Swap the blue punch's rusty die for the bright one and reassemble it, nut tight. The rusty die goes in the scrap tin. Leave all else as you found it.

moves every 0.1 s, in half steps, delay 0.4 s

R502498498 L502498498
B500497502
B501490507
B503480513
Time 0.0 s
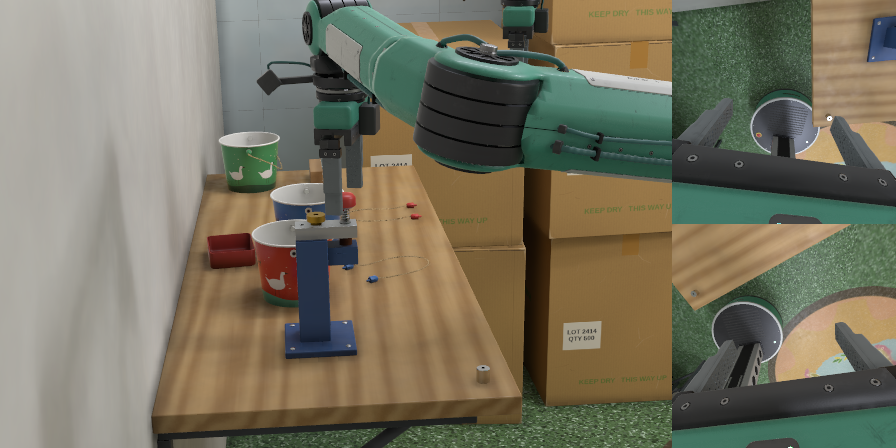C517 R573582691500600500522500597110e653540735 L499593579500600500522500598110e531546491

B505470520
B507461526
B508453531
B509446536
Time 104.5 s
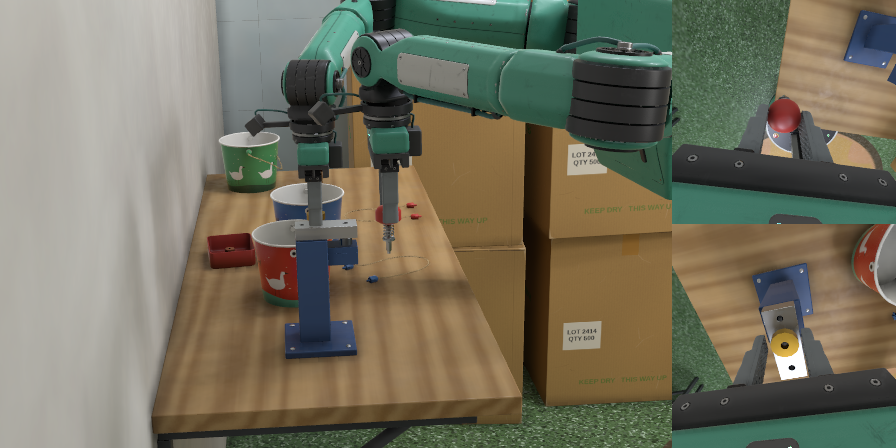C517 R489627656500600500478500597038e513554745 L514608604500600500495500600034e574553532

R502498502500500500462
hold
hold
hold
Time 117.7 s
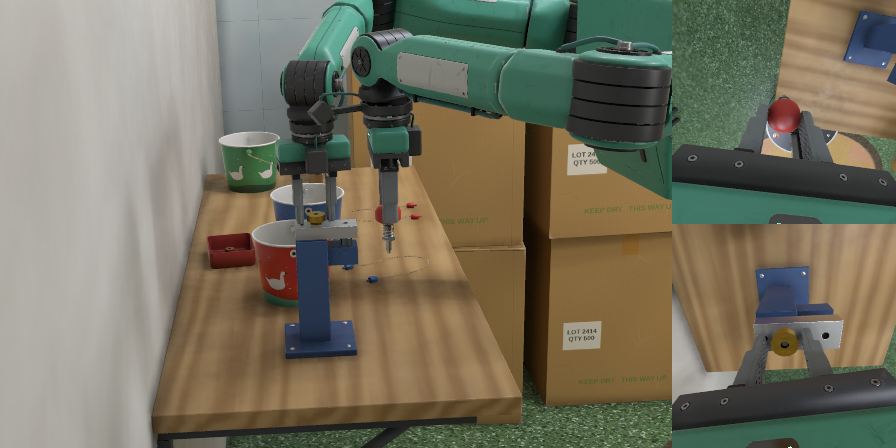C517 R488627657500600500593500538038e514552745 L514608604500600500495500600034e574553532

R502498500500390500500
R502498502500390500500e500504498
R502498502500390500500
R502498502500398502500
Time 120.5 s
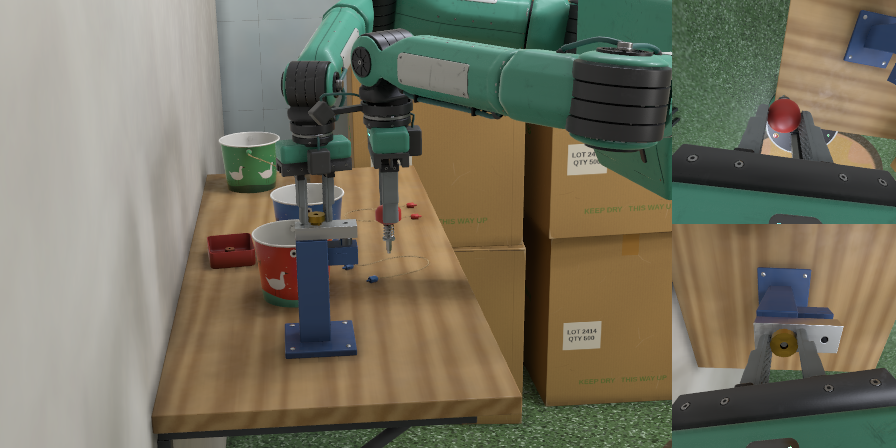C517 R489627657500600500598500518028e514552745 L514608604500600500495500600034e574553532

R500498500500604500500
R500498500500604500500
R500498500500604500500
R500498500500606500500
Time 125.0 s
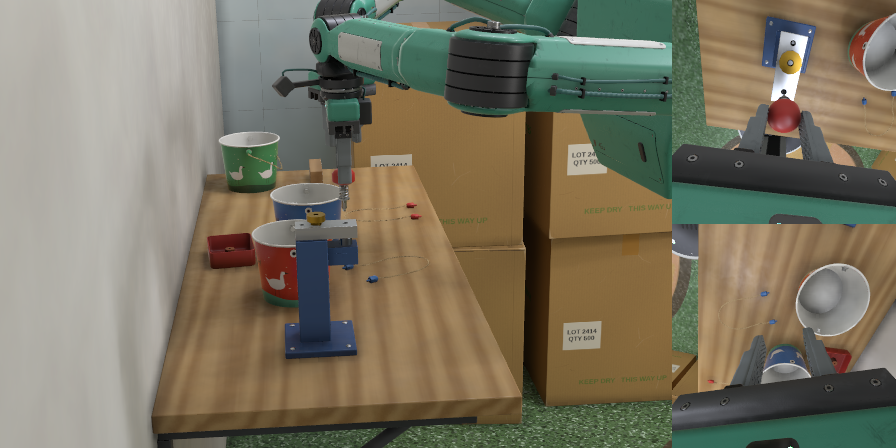C517 R500610716500600500412500452042e544540797 L498609657500600500495500600034e545553576

R504496498
hold
hold
hold
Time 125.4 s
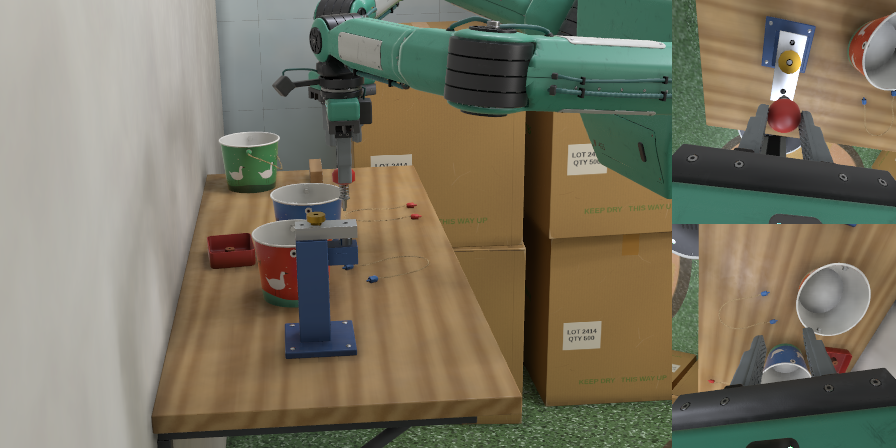C517 R500610716500600500412500452042e544540797 L499608657500600500495500600034e545553576

L504514498
L504528498
L502530498
L502522498
L504520500
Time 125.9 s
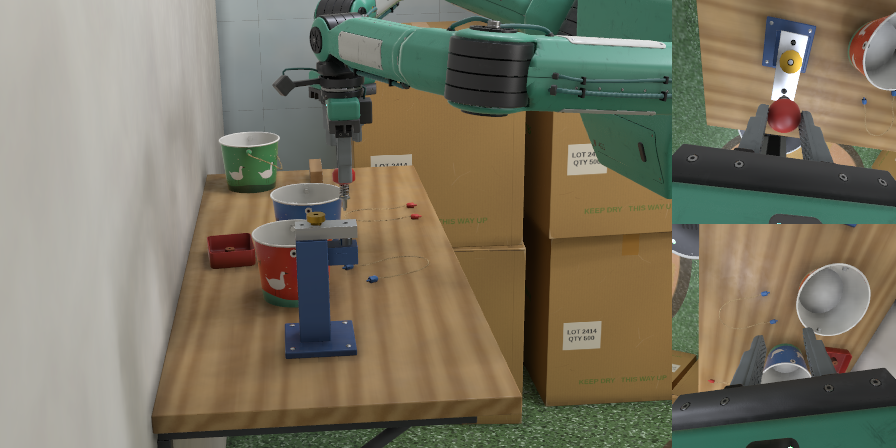C517 R500610716500600500412500452042e544540797 L499608657500600500495500600034e546553576

L504518500
L502518498
L502518498
hold
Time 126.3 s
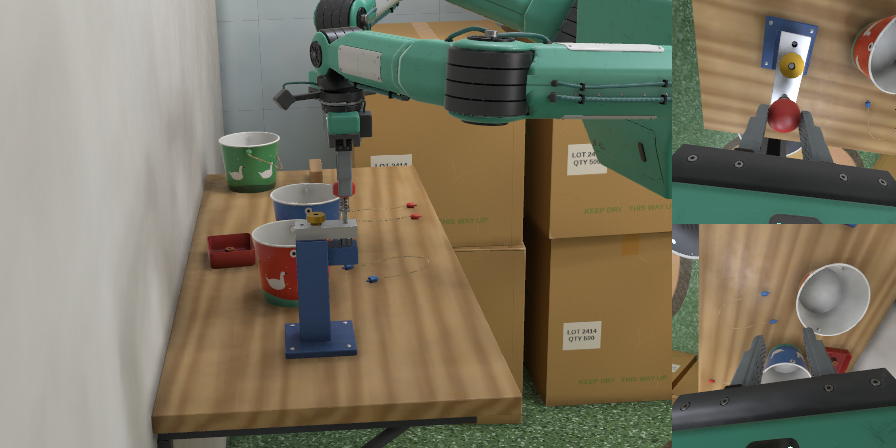C517 R500610716500600500412500452042e544540797 L499615657500600500495500600034e545557576

L504502498
hold
hold
L504502498500500498522
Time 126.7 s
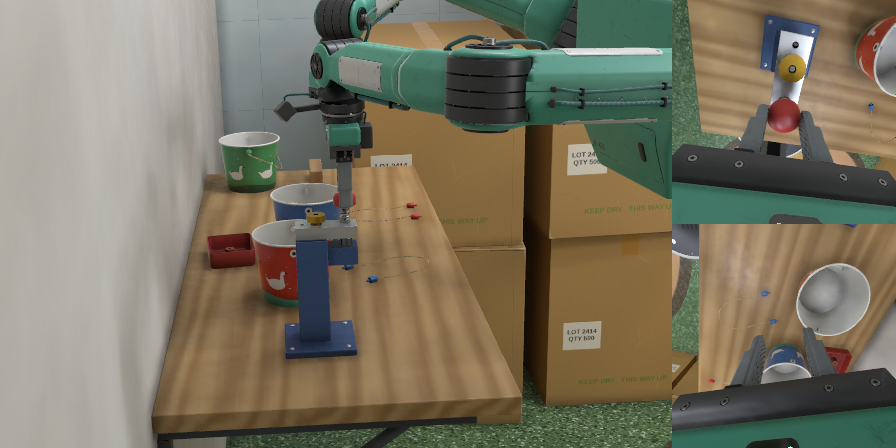C517 R500610716500600500412500452042e544540797 L499619657500600500495500600034e545558576

hold
L504502500500500500500
L502498500
L504492500
L504484498
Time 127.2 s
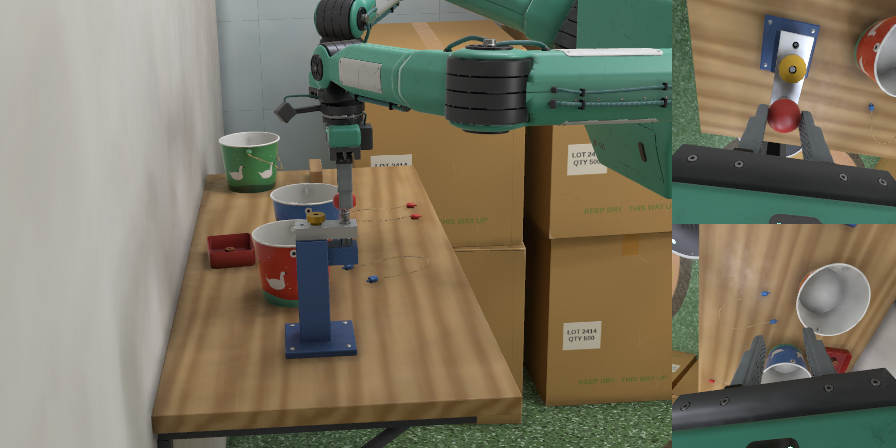C517 R500610716500600500412500452042e544540797 L499619657500600500495500600045e545559576

L502474498
L502460498
L508444495
L519432488e509458489
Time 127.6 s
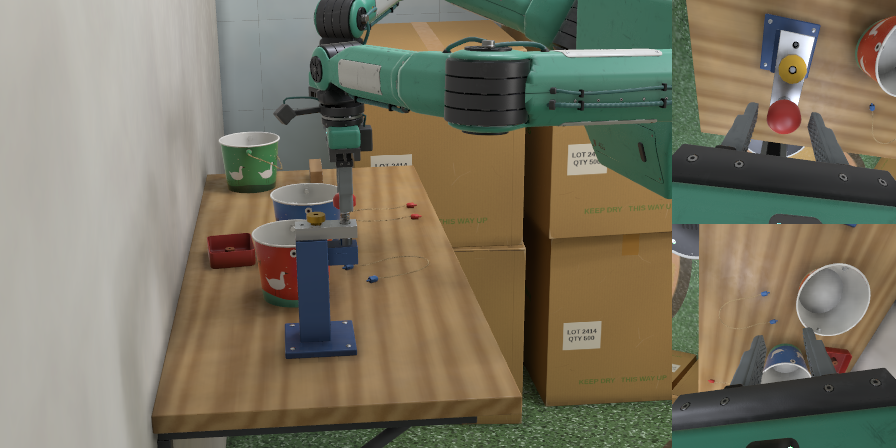C517 R500610716500600500412500452042e544540797 L499619657500600500495500600056e545559576

L528428481e512458481
L538426476
L538436476
L528456481
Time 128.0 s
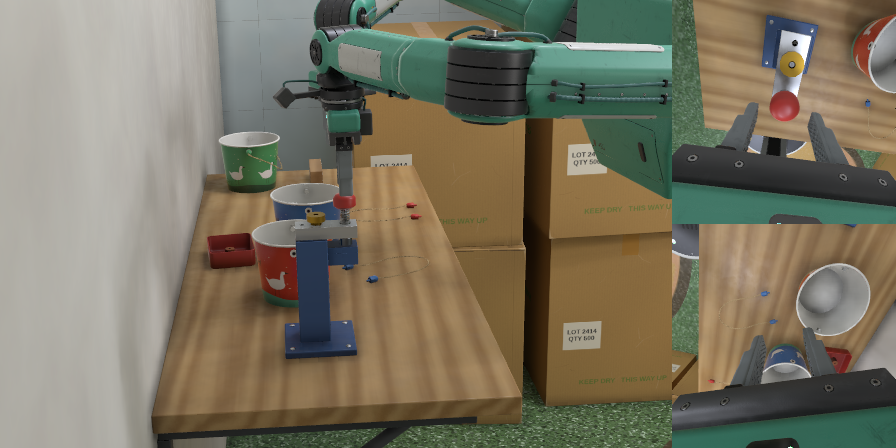C517 R500610716500600500412500452042e544540797 L499609656500600500495500600056e546552575

L517476488
L508490495
hold
hold
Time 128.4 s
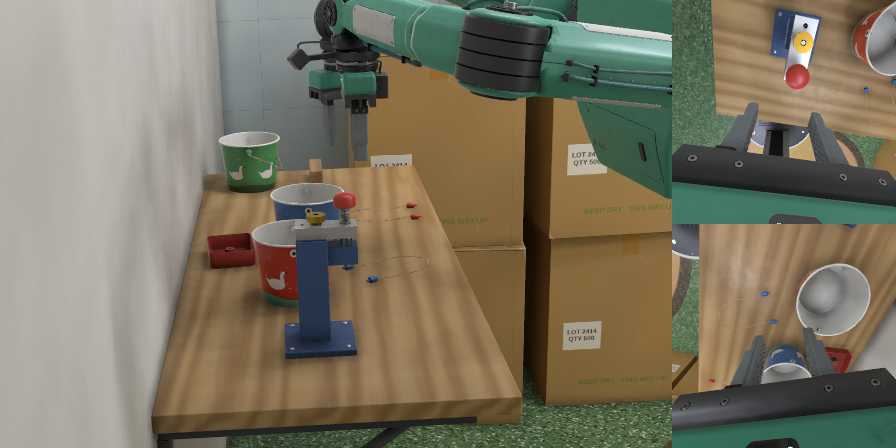C517 R500610716500600500412500452042e544540797 L506596653500600500495500600056e549546570

hold
hold
hold
hold
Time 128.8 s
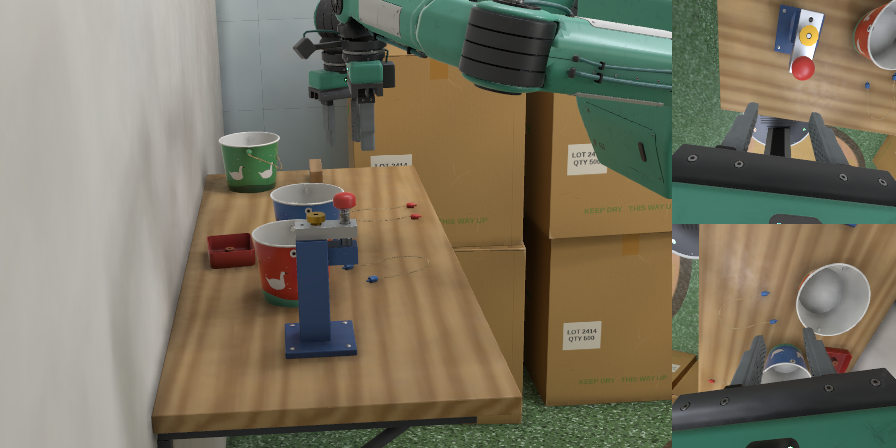C517 R500610716500600500412500452042e544540797 L507594651500600500495500600056e550545569

hold
hold
hold
hold
